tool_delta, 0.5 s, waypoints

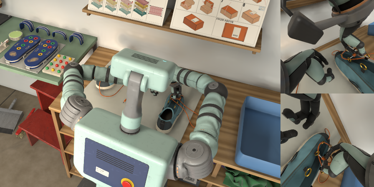R 243 1025 1019, 12 90 -43, 53 30 79, 0, tips 15 30 90, 18 45 92, 6 37 52. L 148 1022 1063, 46 88 -11, -39 9 -92, 5, tips 14 -26 91, 15 -53 92, 6 -36 62. Base. Camera 1123, 4 70 72, 100 -5 0

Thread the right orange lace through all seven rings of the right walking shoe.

R508501505501505496500t502508496i499492494m500500500 L511501507509499504500t500501500i501500500m500499500 B500500500
